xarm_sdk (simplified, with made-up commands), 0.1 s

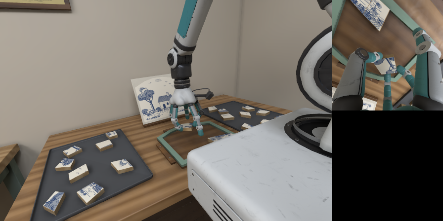R 463 26 75, -8 0 -100, 32 95 -3, 48, tips 0 -33 146, 89 -29 145, 19 25 146, -19 25 146, -92 -30 144. Base. Camera -8 317 341, 86 -38 -34, -43 -90 -9
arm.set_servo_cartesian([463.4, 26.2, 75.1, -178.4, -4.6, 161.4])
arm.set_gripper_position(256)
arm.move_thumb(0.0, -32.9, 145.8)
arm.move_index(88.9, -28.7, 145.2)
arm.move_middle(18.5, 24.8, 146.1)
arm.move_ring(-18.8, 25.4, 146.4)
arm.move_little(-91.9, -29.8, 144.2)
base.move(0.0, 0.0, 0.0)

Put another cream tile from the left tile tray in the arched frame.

arm.set_servo_cartesian([457.1, 5.0, 75.4, -177.3, -4.9, 151.8])
arm.set_gripper_position(176)
arm.move_thumb(0.0, -27.8, 143.8)
arm.move_index(88.8, -28.6, 145.2)
arm.move_middle(15.7, 21.6, 144.7)
arm.move_ring(-15.4, 21.3, 144.7)
arm.move_little(-91.6, -29.6, 144.4)
base.move(-0.1, -0.2, 0.0)
